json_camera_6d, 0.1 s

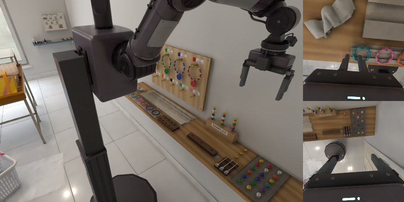R 359 -40 579, 2 86 51, 57 42 -71, 110. L -177 -91 1613, 2 86 51, 57 41 -71, 26. Base. Camera 793, -2 -86 -51
{"right": {"position": [0.359, -0.040, 0.579], "rotation": [0.825, -0.303, 0.478, 0.565, 0.415, -0.713], "gripper": 0.110}, "left": {"position": [-0.177, -0.091, 1.613], "rotation": [0.823, -0.307, 0.478, 0.568, 0.411, -0.713], "gripper": 0.026}, "base": [0.000, 0.000, 0.000]}

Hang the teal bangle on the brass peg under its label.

{"right": {"position": [0.359, -0.040, 0.579], "rotation": [0.825, -0.303, 0.478, 0.565, 0.416, -0.712], "gripper": 0.110}, "left": {"position": [-0.176, -0.075, 1.623], "rotation": [0.828, -0.303, 0.472, 0.561, 0.414, -0.717], "gripper": 0.026}, "base": [0.000, 0.000, 0.000]}
